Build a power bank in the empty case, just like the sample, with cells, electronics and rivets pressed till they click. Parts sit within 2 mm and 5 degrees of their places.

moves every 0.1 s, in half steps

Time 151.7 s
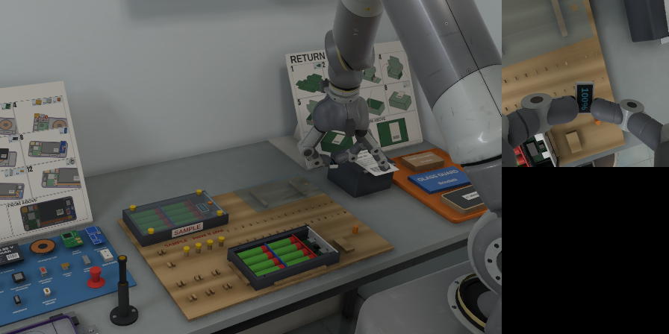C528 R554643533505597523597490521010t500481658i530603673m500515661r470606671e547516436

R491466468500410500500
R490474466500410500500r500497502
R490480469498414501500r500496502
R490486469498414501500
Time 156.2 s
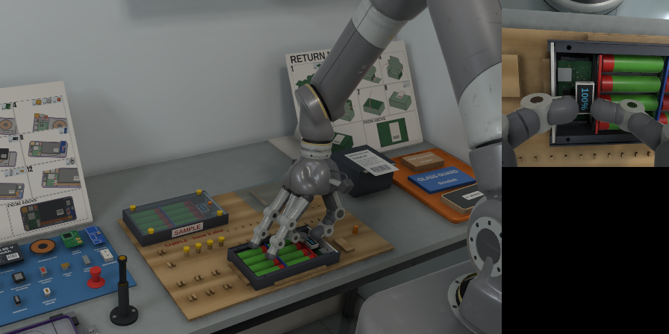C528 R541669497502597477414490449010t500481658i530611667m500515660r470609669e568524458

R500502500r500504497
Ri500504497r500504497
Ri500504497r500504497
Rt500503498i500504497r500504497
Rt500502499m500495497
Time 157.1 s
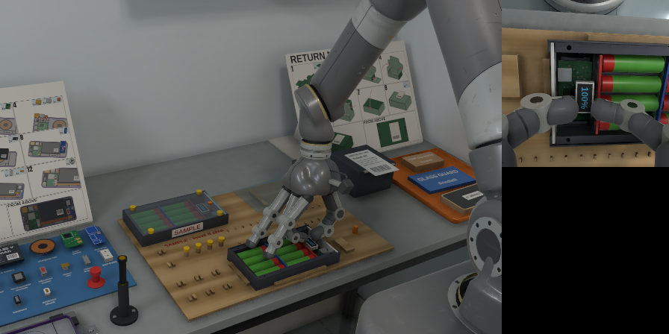C528 R541669497502597478414490449011t500481658i530615664m500516660r470615666e567524458

Rt500498500m500502500
hold
hold
R500498500t500498500
R500490500t500498501
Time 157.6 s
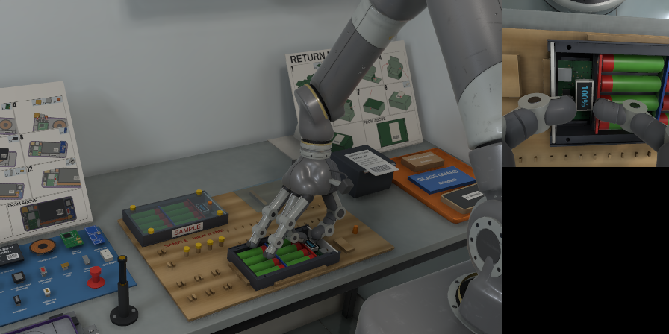C528 R541668497502597477414490449015t500479658i530615664m500518660r470613666e567524458

R500480500t500499500i500502499r500503498
R502480499t500501500i500506496r500507495
R500484500i500507495r500509493
R500490500i500506495r500507494
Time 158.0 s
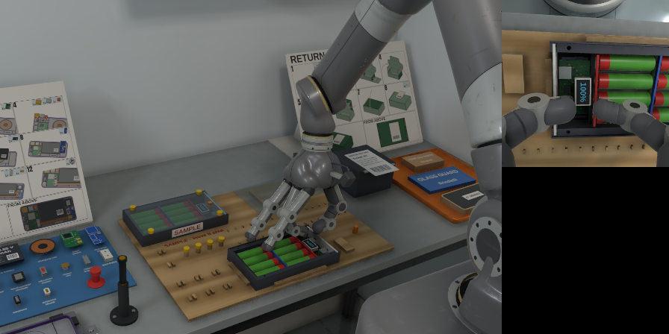C528 R541665497502597478414490449015t500479658i530620661m500518660r470619662e568521456

R500494500i500504496r500505496
Rr500503497
hold
Ri500501499r500501499
hold
Rt500501500i500501500m500499500
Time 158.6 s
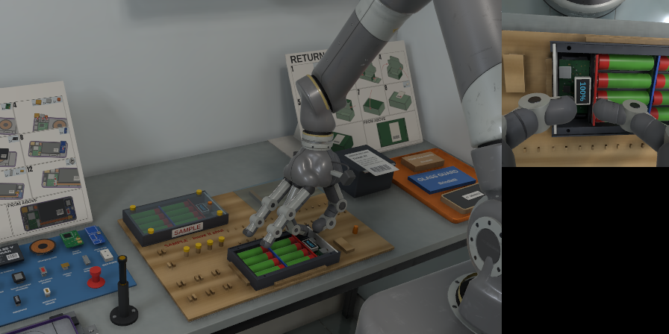C528 R541664497502597477414490449014t500480658i530624657m500518660r470624657e568521456

R500496500502510499500
R502492499504524500500
R501492497507548501500
R503496496511570499500
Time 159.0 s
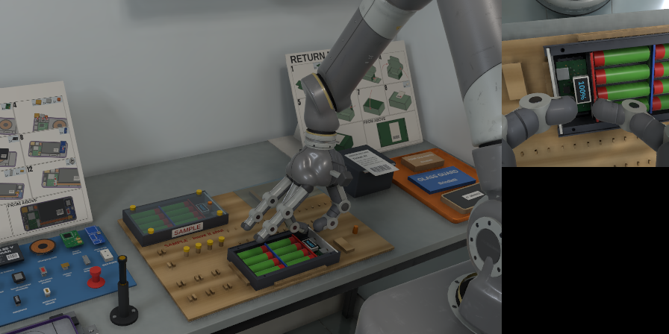C528 R541663497499598480408491461013t500480658i530625657m500517660r470625657e569519453

R503500496511584496500
R503502496510590494500
R503504496511592491500e466486464
R501506497510592490500
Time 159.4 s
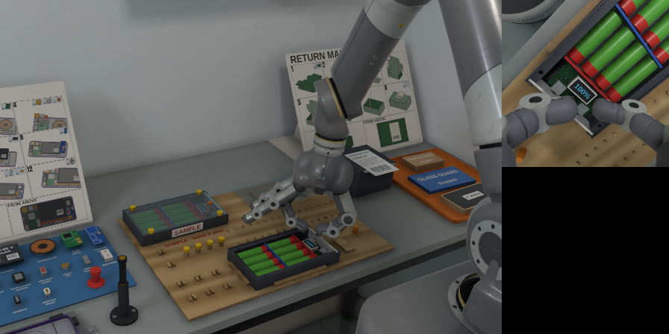C528 R542663496494600492406497534013t500480658i530625657m500517660r470625657e564515446

R498512497508588489500
R500516496506582490500
R501518497504560491500
R499520498502534495500
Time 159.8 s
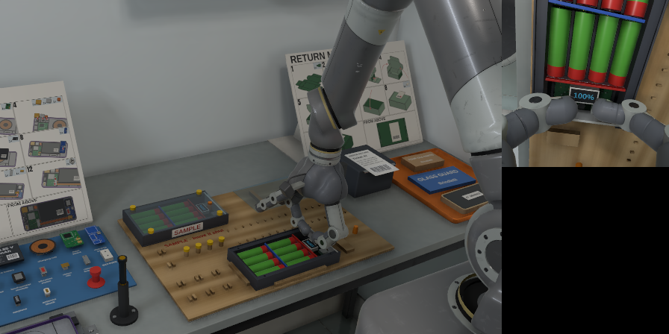C528 R542667496499600499442500581013t500480658i530625657m500517660r470625657e554516442

R500518500501516497500
R500514500
R500510500
R500510500
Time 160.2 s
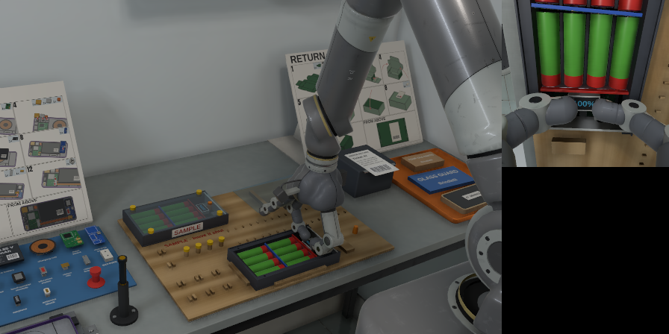C528 R542670496500600500448500585013t500480657i530625657m500516660r470625657e552518443

R500514500
R500518500m500501501
Rt500501500m500498500r500499501
Rt500506499i500497503m500491497r500494505
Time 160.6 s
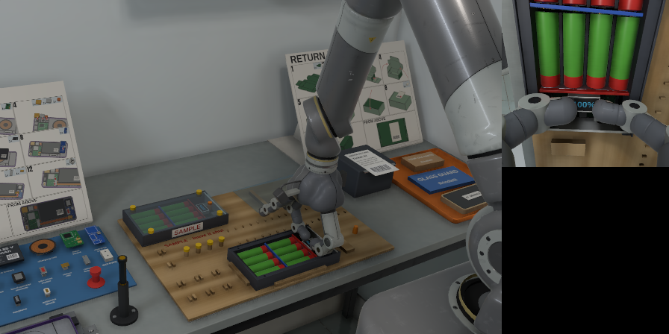C528 R542670496500600500448500585013t500480656i530625657m500517658r470625657e552518444

Rt500511496i500493506m500482492r500493506
Rt500515493i500491508m500476487r500492506
R502512499t500511496i500492507m500485493r500492506
R500512500t500505500i500492506m500495499r500492506
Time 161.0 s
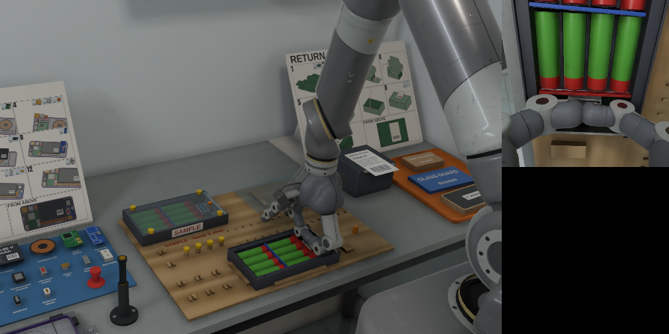C528 R542671496500600500448500585000t500487652i530617664m500505653r470616664e551519444

R500516500t500501502i500490507m500500502r500492505
R500518500t500498503m500504503r500492505
Rt500497504i500493505m500506504r500492505
Rt500496504m500507505r500492505
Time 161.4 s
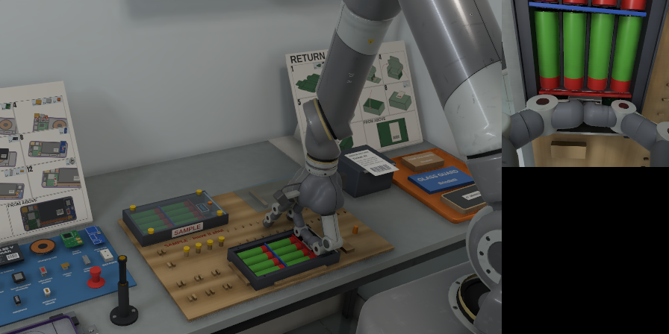C528 R542671496500600500448500585000t500488652i530608670m500507653r470606670e551519444

Rt500495505i500500499r500492504
Ri500506496m500507506r500499500
R500520500t500495505i500509494r500506497
R500524500i500511492m500508506r500511494
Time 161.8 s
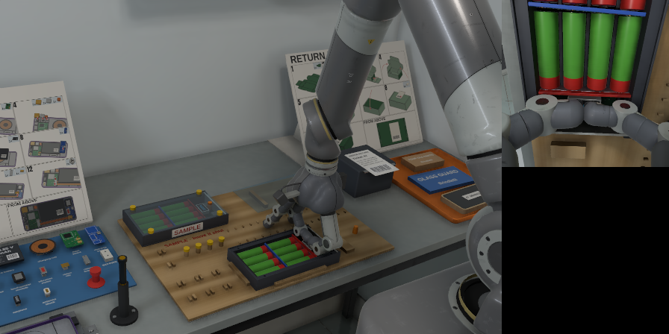C528 R542671496500600500448500585000t500487652i530609670m500508654r470602672e551519444

R500526500t500495505i500509493r500510494
Ri500508494r500508494
Ri500508494m500508506r500507495
Ri500507494r500506496
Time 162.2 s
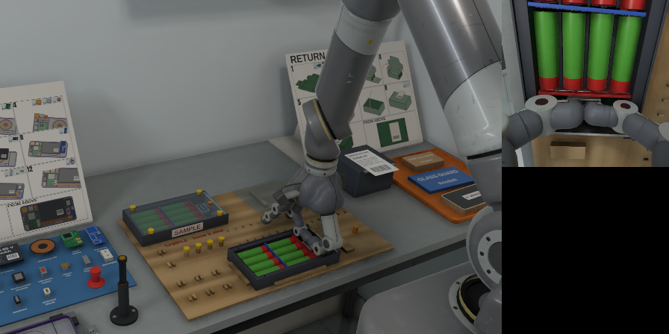C528 R542671496500600500448500585000t500487652i530617664m500508654r470614665e551519444

Rr500505497
R500512500t500494506i500503497r500503498
R500494500t500493506i500503497m500510506r500504497
R503478501t500492506i500504497m500510506r500505496
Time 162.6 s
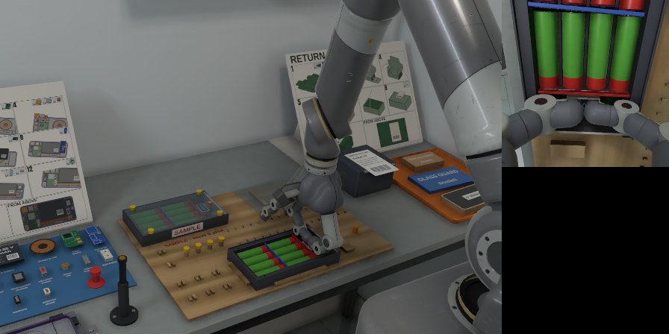C528 R542671496500600500448500585004t500485655i530621660m500512657r470619662e552518444

R506468503t500494503i500504497m500507503r500505496
R526462518m500503501r500505496
R554462539501500502500e530486500
R573468557
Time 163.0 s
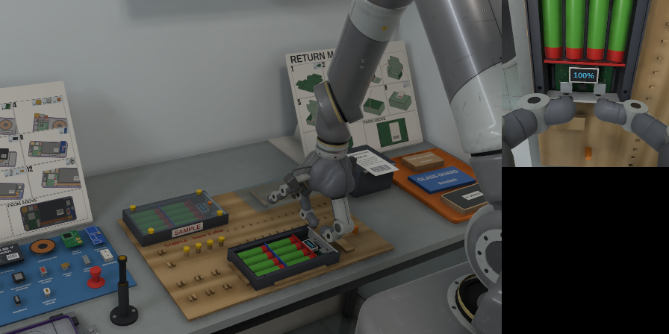C528 R548663500500600500448499585016t500479658i530625657m500518660r470623658e556515441

R585478567503500501500
R580490561503500501500r500502498
R567498550503500501500
R546504534503500501500
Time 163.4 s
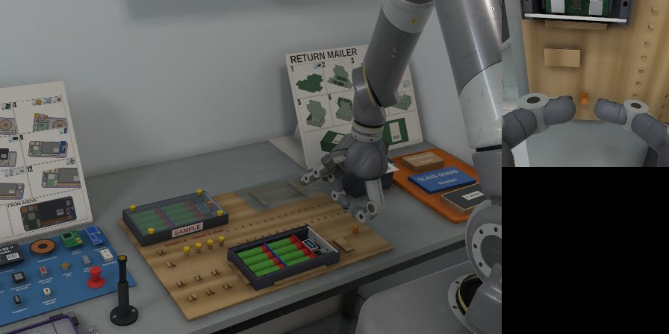C528 R563660512499600502448498585016t500479658i530625657m500518660r470623659e565516448

R527508519r500503497
R510508510
R502508503
hold
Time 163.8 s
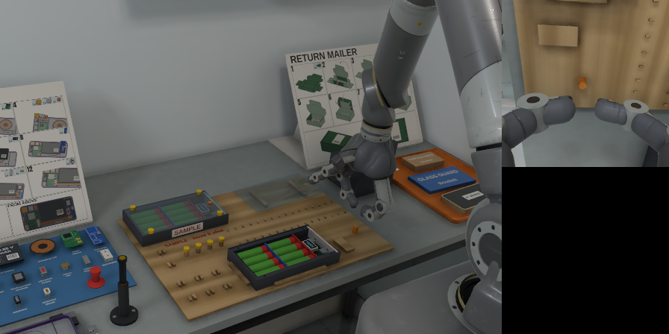C528 R568661516498600503448497585017t500478658i530625657m500519660r470623659e566517450

hold
R499502498
R499514498
R500528500
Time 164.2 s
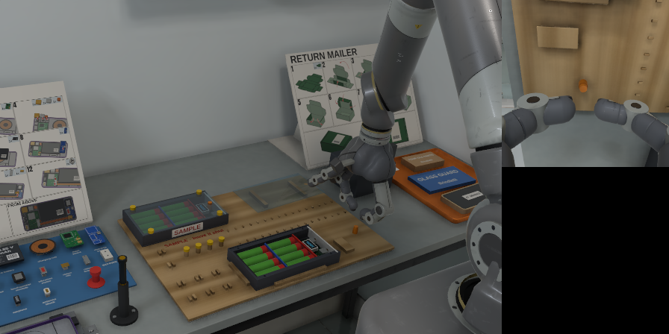C528 R568664516498600503448497585017t500478658i530625657m500519660r470623659e566518451

R501538502
R500540500
R500530500
R500518500
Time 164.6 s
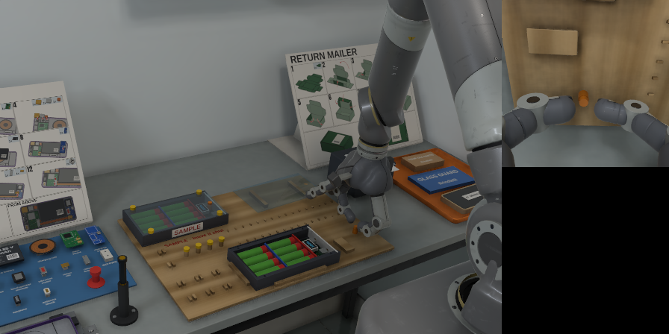C528 R568671516499600502448497585017t500478658i530625657m500519660r470622659e566522456

R500506500
hold
hold
Rt500505500m500495500r500502498
hold
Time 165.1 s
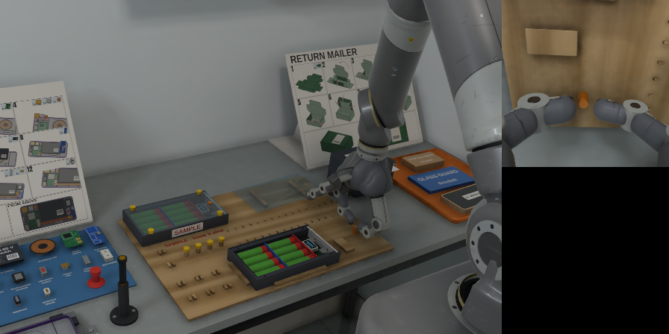C528 R568671516498600503448497585013t500480658i530625657m500517660r470622659e566522456

Rt500505500m500495500
Rt500504500m500495500
Rt500503500m500495500
Rt500504500m500495500
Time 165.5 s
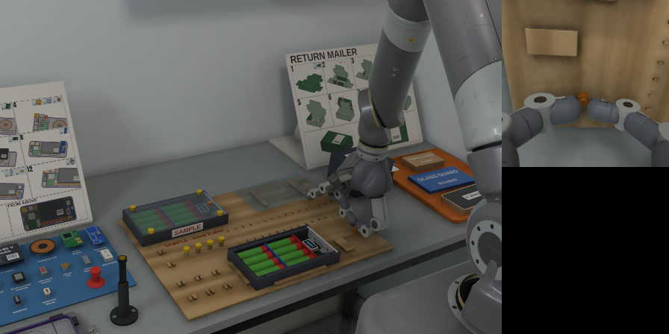C528 R568671516498600503448497585004t500484658i530625657m500511660r470621660e566522456

Rt500504500m500495500
Rt500500499m500499500
Rt500501498i500498501m500496497r500502498
Rt500502497i500495504m500495496r500499501
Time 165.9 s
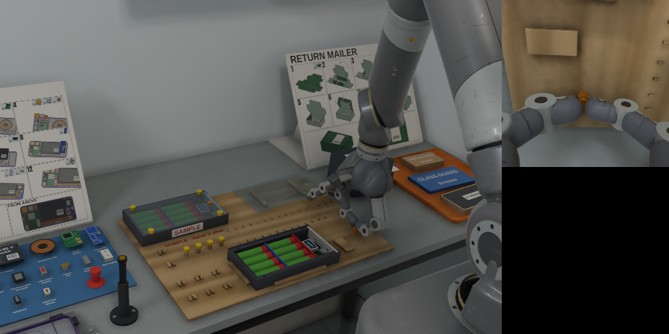C528 R568671516498600503448497585002t500485658i530623658m500510660r470621660e566522456

Ri500493506r500496503
Rt500504498i500492506m500494497r500494505
Rt500505498i500492506m500493497r500493506
Ri500492506r500492506
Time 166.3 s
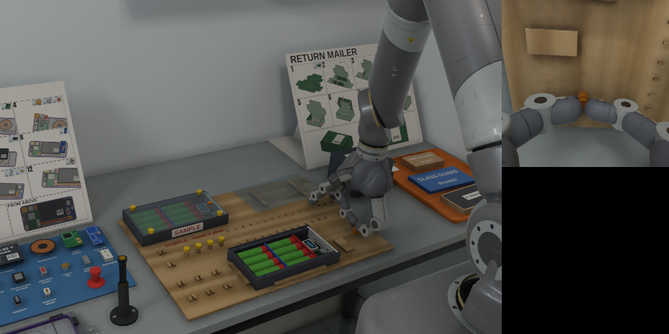C528 R568671516498600503448497585001t500485658i530614665m500510660r470614666e566522456

Ri500492505
R500494500i500492505r500494504
R499480498i500492505
R486466487i500492505r500496502
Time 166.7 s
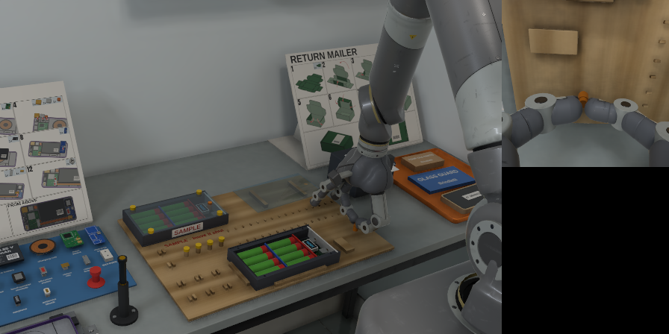C528 R568668516498600503448497585001t500485658i530605671m500510660r470608670e566521455

R463458470i500492505r500496502
R440462454i500493504r500496502
R423472440r500495503
R424486442r500494503
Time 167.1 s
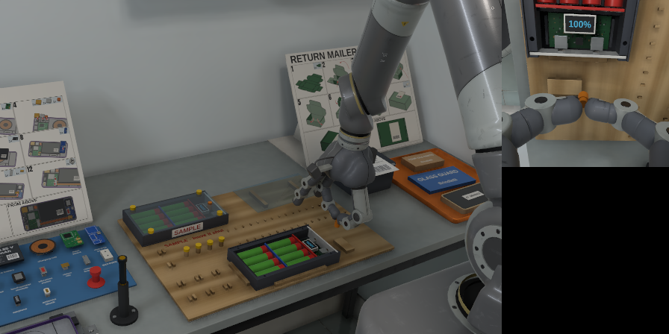C528 R554661505498600503448496585001t500485658i530598675m500510660r470603673e561514444

R439498452
R456504467
R476508481i500499500r500497501
R489508492
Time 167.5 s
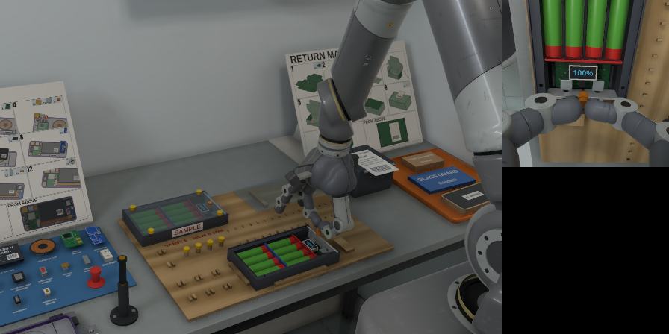C528 R546662499499600503448497585001t500485658i530597676m500510660r470598675e557513439

R498508497i500499500r500497501
Ri500498501r500498501
hold
hold
R499508503496500500500
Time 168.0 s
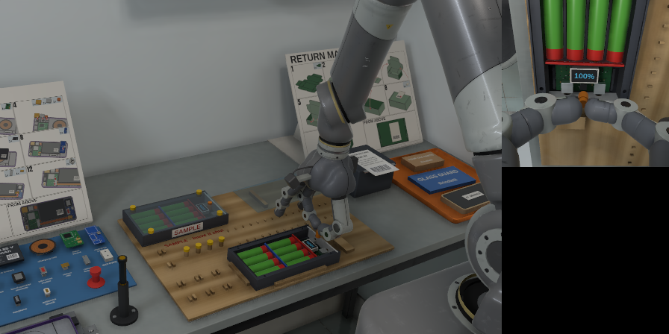C528 R545663498499600503448497585001t500485658i530595677m500510660r470595676e557513439

R499516503493500499500
R499518503
R500516500497500499500
R500512500
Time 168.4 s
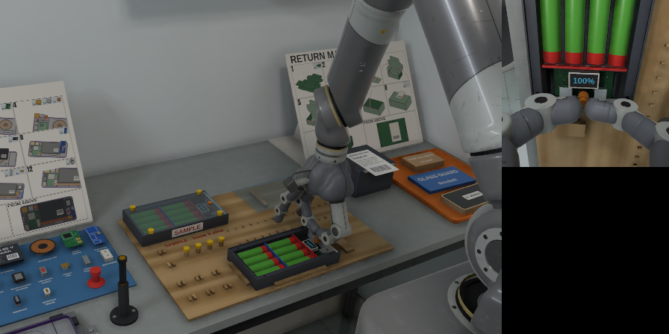C528 R545666498499600499448501585001t500485658i530595677m500510660r470595676e555516443

R500508500
R500506500
hold
hold
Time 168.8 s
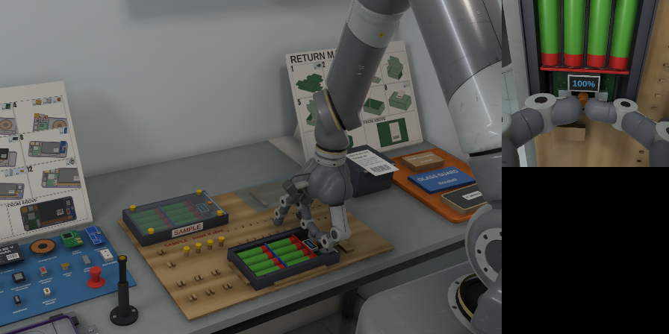C528 R545668499499600499448501585001t500485658i530595677m500509660r470595676e555517444

hold
R500504500t500506497i500502499m500491495r500502499
R500508500t500510494i500504498m500485491r500504498
R500508500t500512493i500503498m500482489r500502499
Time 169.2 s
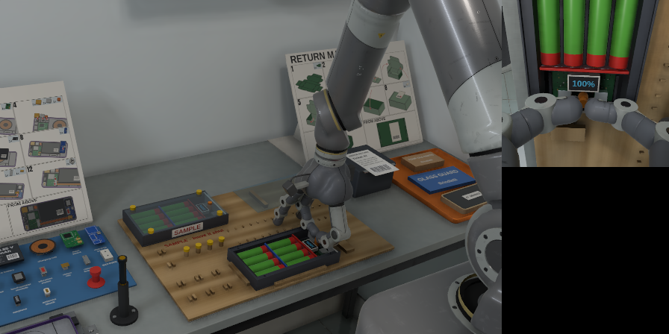C528 R545668499499600499448501585001t500485658i530596676m500509660r470596676e555517445

R500512500i500500499m500481488
R500510500i500498501r500498501
hold
Rr500498501
hold
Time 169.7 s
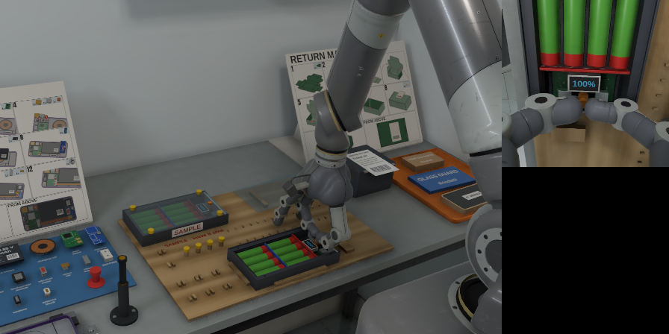C528 R545668499499600499448500585001t500485658i530595676m500510660r470596676e555518445

Rt500509495m500485492
R500506500t500503498m500495497
R500502500t500499500m500501500r500501500
R499500498t500498500m500502500
R499496498t500496500m500504500
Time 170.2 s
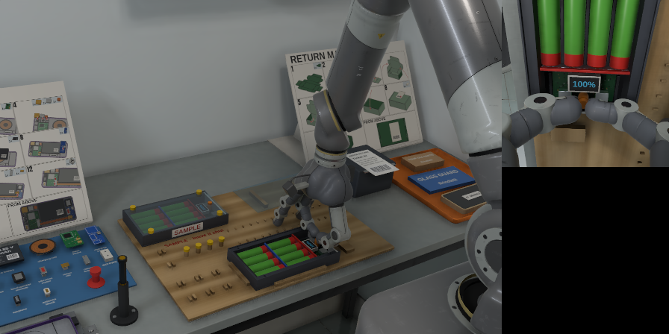C528 R545668498499600499448501585003t500484658i530595676m500510660r470597676e555518445

R500478500t500495500i500502499m500506500r500501499e497488483
R500462500t500497500i500515491m500506500r500514492
R500462500t500499500i500522487r500521487
R501468502i500522486r500522486
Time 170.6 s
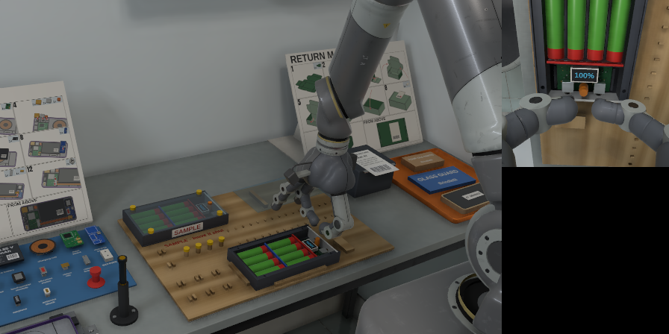C528 R545662498499600499448500585012t500480658i530607670m500516660r470608670e556514440

R501480502i500516489r500514489
R500490500i500509493r500509493
R499496498500500500500i500505496
Ri500502498r500504497
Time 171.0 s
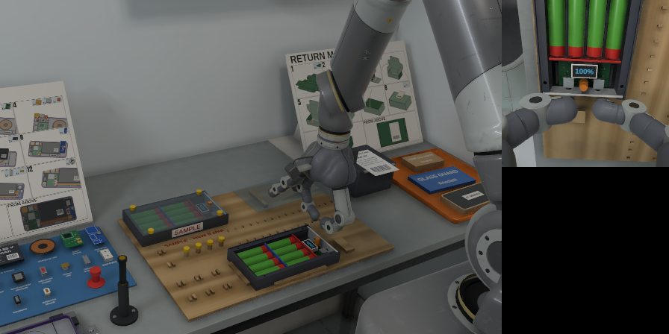C528 R545659499499600499448500585013t500481658i530624658m500517660r470624658e557513438

hold
Ri500501499
hold
Rt500492508i500499501m500509508r500496504
Rt500470520i500488509m500531519r500486511
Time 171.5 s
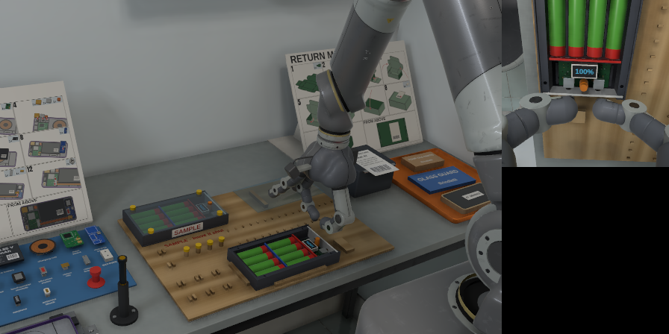C528 R545659498499600499448500585015t500480659i530622659m500518661r470624658e556513438

Rt500446521i500477515m500550520r500478515
Rt500438511i500472516m500558510r500475515
Rt500452501i500479511r500478511
Rt500471495
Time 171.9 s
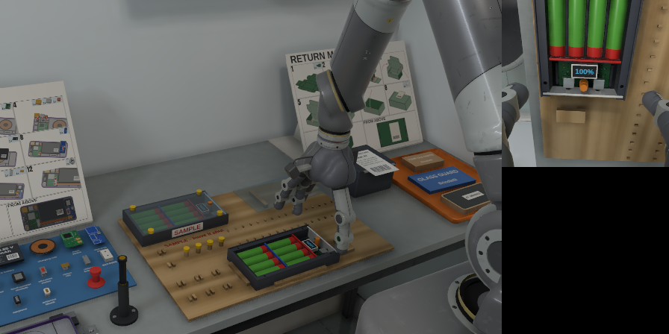C528 R545659498499600499448500585134t500420680i530595676m500578680r470597675e556513438

Rm500513498
hold
R501500502500502500500t500502499i500495500m500497499r500495500
R500496509500512500500t500511500i500487500m500489500r500487501
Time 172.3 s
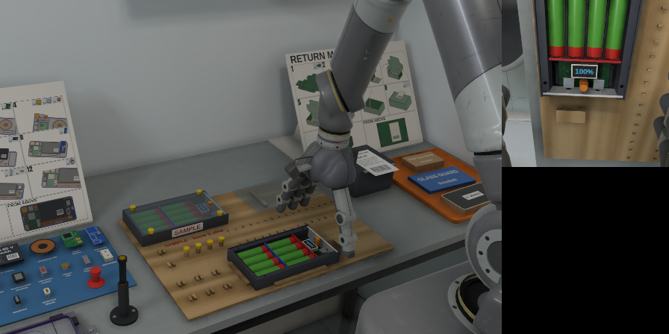C528 R545659499499600499448500586152t500409676i530590678m500589679r470590678e556513438

R498492517500528500500m500489499r500488500
R495492532500550500500t500510499i500489499m500490499r500489499
R493494545502570499500t500508499i500489499m500489499r500489499
R493496552502580499500t500507500i500489500m500490500r500490500
